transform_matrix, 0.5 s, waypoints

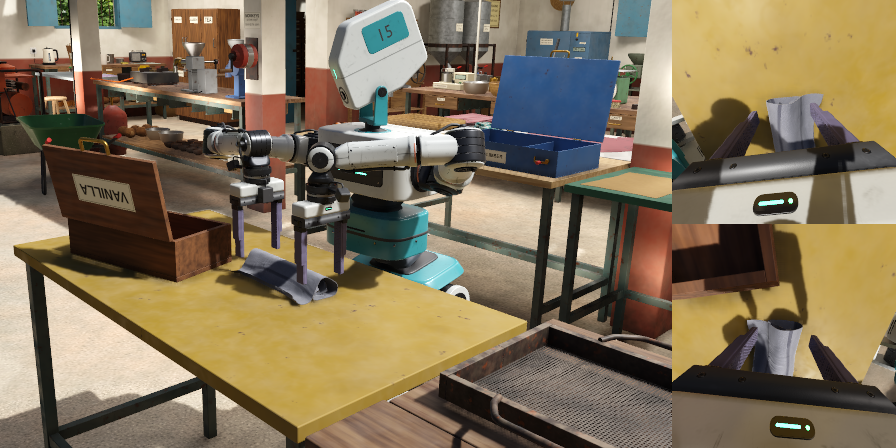R 451 -34 854, -1 0 -100, -100 9 1, 96. L 474 204 855, 0 0 -100, 100 -9 0, 96. Base. Camera 1539 1243 1379, -70 -66 -27, -69 73 2
right matrix: -0.091 -0.996 -0.006 0.451 -0.996 0.091 -0.002 -0.034 0.003 0.006 -1.000 0.854; gripper: 0.096
left matrix: 0.092 0.996 -0.002 0.474 0.996 -0.092 0.001 0.204 0.001 -0.002 -1.000 0.855; gripper: 0.096
base: 0.000 0.000 0.000

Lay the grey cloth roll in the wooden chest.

right matrix: -0.083 -0.997 -0.006 0.452 -0.997 0.083 -0.002 -0.035 0.003 0.006 -1.000 0.814; gripper: 0.088
left matrix: 0.084 0.996 -0.002 0.472 0.996 -0.084 0.001 0.203 0.001 -0.002 -1.000 0.813; gripper: 0.088
